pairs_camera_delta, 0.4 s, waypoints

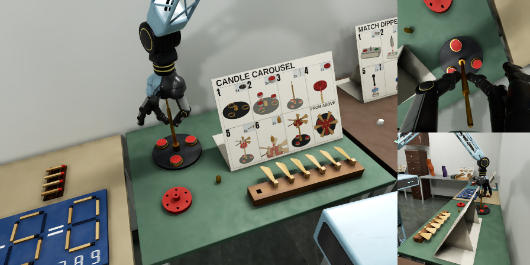R -91 -42 849, 3 75 66, -95 -18 25, 10, tips 0 -18 175, 30 95 177, 0 16 178, -30 97 176. Camera 653, -10 -76 -64

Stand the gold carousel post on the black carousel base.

position x=-1 y=+3 z=-2 grip=+15 thumb thumb_x=+0 thumb_y=-7 thumb_z=+0 index index_x=+0 index_y=+22 index_z=-13 middle middle_x=+0 middle_y=+7 middle_z=+0 ring ring_x=+0 ring_y=+17 ring_z=-10
